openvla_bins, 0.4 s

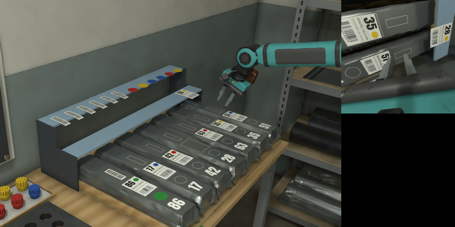R 216 -54 1648, -36 72 59, -74 -61 30, 30. Camera 782, 5 -90 -43

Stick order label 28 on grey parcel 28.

74 115 152 162 109 172 70
